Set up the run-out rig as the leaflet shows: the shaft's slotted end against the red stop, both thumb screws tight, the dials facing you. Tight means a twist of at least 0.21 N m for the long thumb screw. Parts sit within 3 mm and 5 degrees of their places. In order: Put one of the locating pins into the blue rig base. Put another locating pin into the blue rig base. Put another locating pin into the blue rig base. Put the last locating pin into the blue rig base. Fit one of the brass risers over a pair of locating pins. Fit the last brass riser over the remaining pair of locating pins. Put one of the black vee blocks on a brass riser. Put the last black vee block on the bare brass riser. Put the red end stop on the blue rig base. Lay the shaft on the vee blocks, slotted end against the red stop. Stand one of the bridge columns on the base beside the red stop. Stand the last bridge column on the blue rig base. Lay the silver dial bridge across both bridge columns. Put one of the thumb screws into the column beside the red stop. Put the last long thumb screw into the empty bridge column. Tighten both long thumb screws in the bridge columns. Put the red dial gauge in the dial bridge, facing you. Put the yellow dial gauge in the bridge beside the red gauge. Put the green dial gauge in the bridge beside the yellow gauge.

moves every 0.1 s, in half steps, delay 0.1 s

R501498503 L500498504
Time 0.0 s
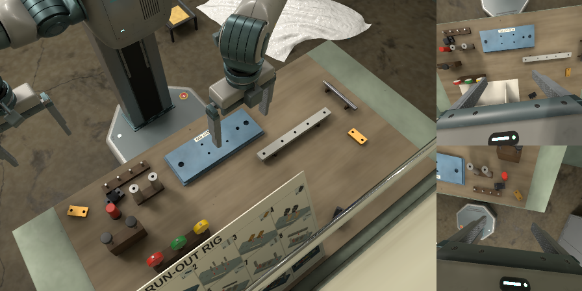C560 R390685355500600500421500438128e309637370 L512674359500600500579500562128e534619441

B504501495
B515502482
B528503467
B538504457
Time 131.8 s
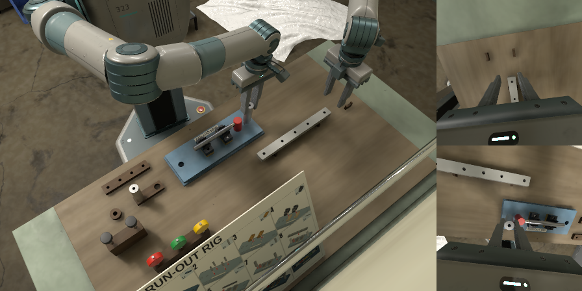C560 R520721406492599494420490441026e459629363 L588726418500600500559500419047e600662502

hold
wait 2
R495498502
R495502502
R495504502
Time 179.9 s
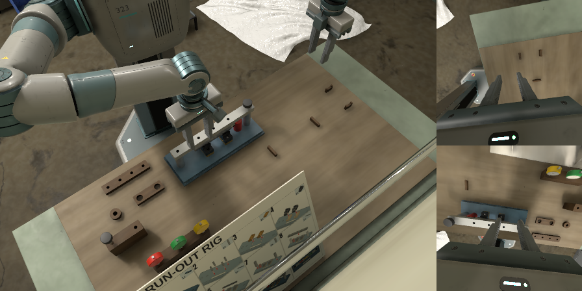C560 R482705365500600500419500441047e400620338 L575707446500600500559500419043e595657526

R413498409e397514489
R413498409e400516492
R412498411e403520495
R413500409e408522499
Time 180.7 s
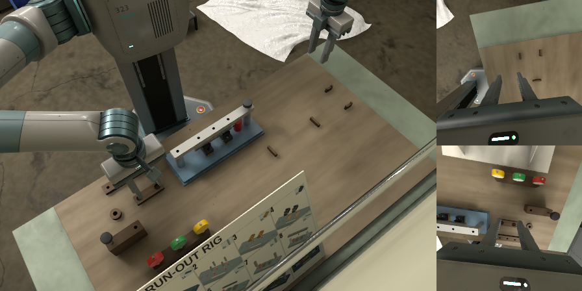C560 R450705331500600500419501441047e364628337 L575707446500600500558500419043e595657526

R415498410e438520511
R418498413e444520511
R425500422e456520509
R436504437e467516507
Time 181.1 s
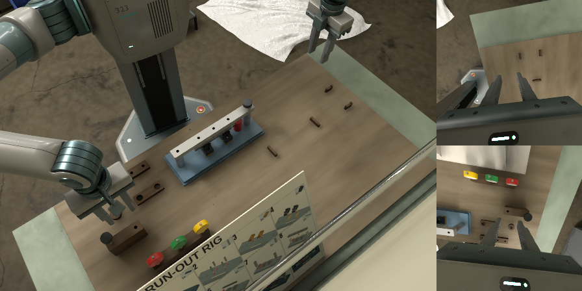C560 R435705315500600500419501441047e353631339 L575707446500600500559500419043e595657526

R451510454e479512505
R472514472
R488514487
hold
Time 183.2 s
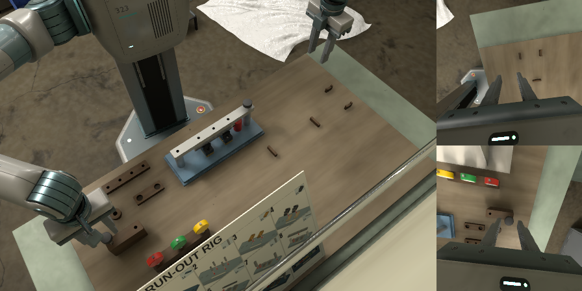C560 R428714307500600500419500441047e350636339 L575707446500600500559500419043e595657526

R499528502
R499516502
hold
R497500501
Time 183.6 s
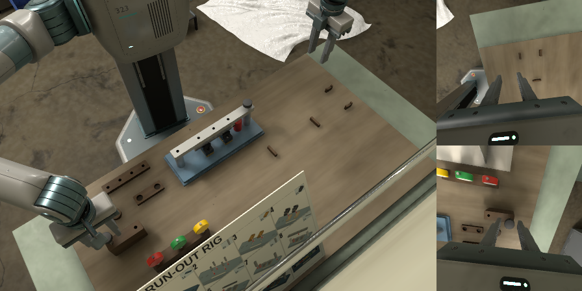C560 R428718307500600500419500441047e350638339 L575707445500600500558500419043e595657526

hold
R497498501500500500472
hold
hold
hold
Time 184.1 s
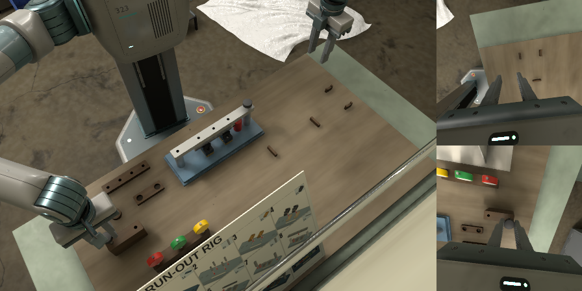C560 R428718307500600500419500441028e350638339 L575707446500600500559500419043e595657526

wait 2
R499486502 L494486498500498500503
R499472502 L490476494500494500500
R499456502 L474476484500480500500
R497446501e502474505 L459482474500468500500
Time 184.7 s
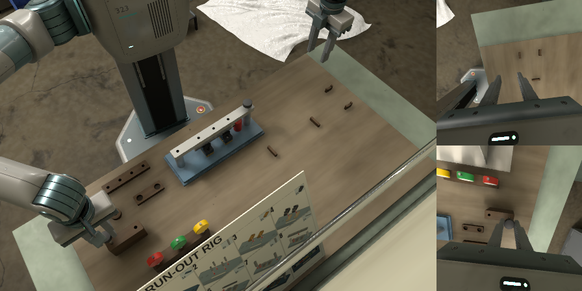C560 R428714307500600500419500441028e350637339 L573704444500600500562500422046e596657524

R497440501e502468507 L447490465501458498500
R497438501 L444494461500456500500
R499438502 L442496461500456500500
R500440504 L441496463500456500500
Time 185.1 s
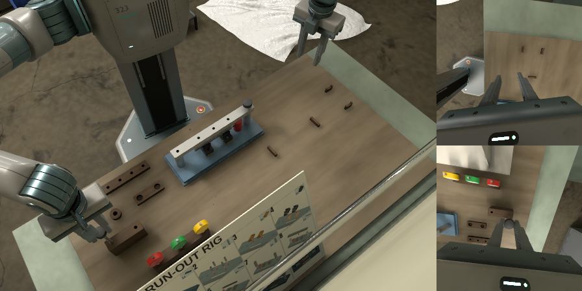C560 R428703307500600500419500441028e350631341 L563703437500600500581500441046e599656511

R509448521 L441496463500456500500
R522456538 L443496463499456502500
R540464564 L444496461499454502500
R554472587e533472498 L444496461499454502500
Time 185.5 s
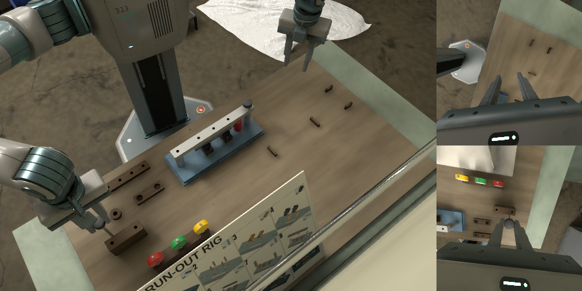C560 R432695313500600500419500441028e351627341 L553702430500600500594500467046e601656497

R566476602e542468497 L444498461500456500500
R569478606e551466496 L443496463500456500500e497486419
R570480608e557466496 L443496463500456500500
R568478607e563466496 L441496463497456501500
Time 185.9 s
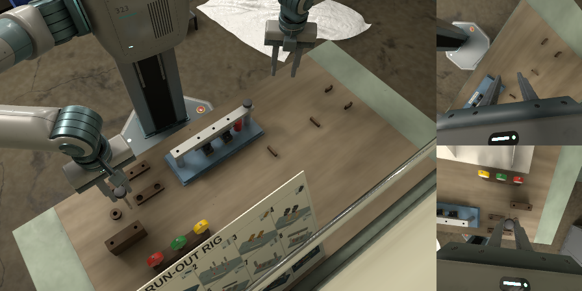C560 R445691331500600499419499441028e360621341 L543702423501600500600500495046e600653482

R570478608e569464499 L442496461497456501500
R568478607e575464501 L444496461499456502500
R570480608e580462503 L444496461500454500500
R567480605e583464506 L443496463500454500500
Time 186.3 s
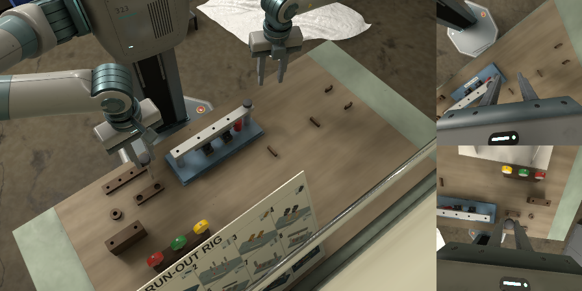C560 R457687351500600499419499441028e373613341 L533702415500600500597500523046e598651467

R562482596e580466509 L441496463500456500500
R553486585e571472510 L443496463499456502500
R537500561 L447500465497460501500
R522516538 L452504469497464501500
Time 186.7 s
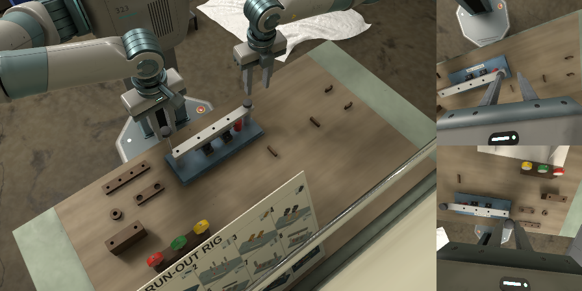C560 R468685366499600499419499441028e387607343 L523701408500600500587500549046e593648453

R508524518 L465510478500476500500
R502522507 L481514488500486500500
R499514502 L493512497
hold
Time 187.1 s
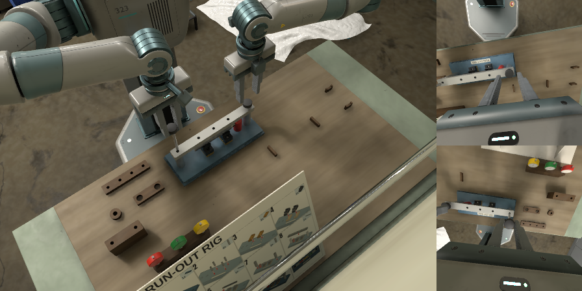C560 R469690368500600500419500441028e389609342 L519704405500600500581500559046e591648447

hold
hold
hold
hold
hold
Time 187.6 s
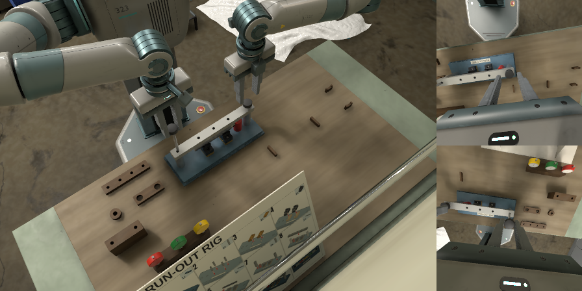C560 R469690368500600500419500441028e389609342 L519704405500600500581500559046e591649448

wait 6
R497500501
R496504500
R496508500
R497510501
R497510501
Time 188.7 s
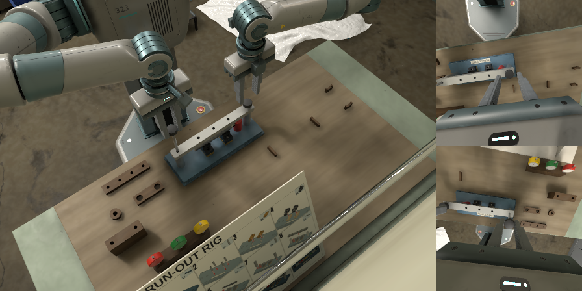C560 R469691368500600500419500441028e389610342 L519704405500600500581500559046e591649448

R497510501
R499510502
R499510502
R499510504
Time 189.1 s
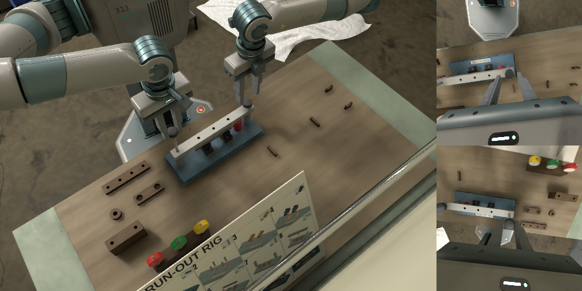C560 R469694368500600500419500441028e390611341 L519704405500600500581500559046e591649448

R497510503
R497510503
R497510503
R497510503
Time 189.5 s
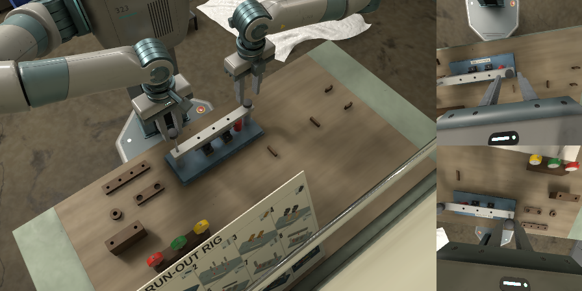C560 R469695368500600500419500441028e390612341 L519704405500600500581500559046e591649448

R497512503
R497498501
hold
hold
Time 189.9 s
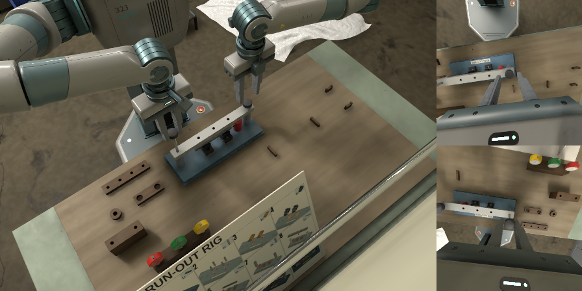C560 R468695368500600500419500441028e390612341 L519704405500600500581500559046e591649448

hold
hold
hold
R499498502
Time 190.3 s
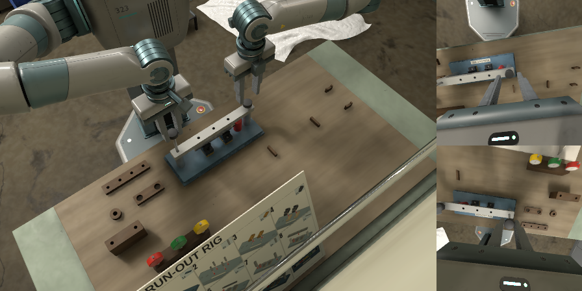C560 R468695368500600500419500441028e390612341 L519704405500600500581500559046e591649448

R499496502
R499494502
hold
R497498501
R497504503
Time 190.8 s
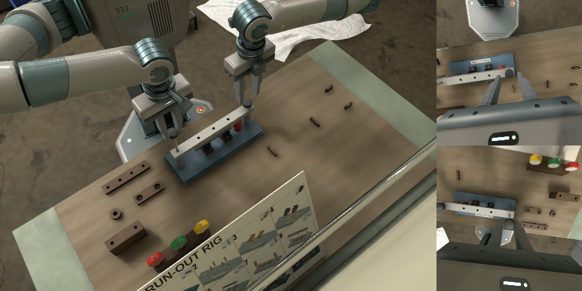C560 R469695368500600500419500441028e390612341 L519704405500600500581500559046e591649448

R497508503
R497510503
R497512501
R497498501500500500500
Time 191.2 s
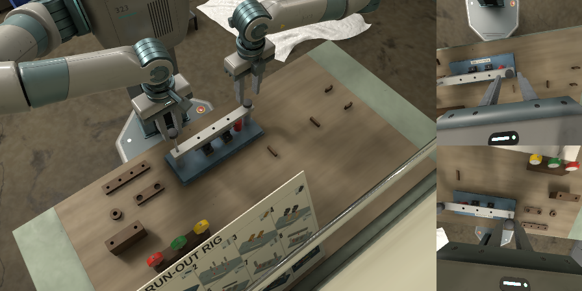C560 R468695369500600499419500441028e390612340 L519704406500600500581500559046e591649448

hold
hold
hold
hold
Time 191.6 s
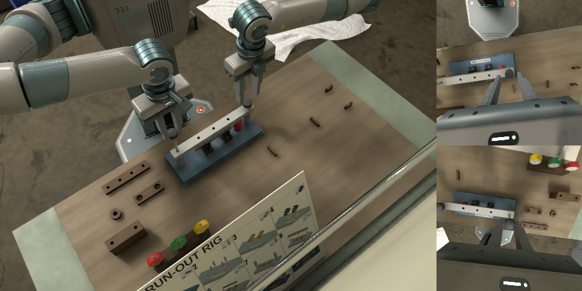C560 R468695369500600500419500441028e390613340 L519704405500600500581500559046e591649448

hold
hold
R499496502
R500494500
hold
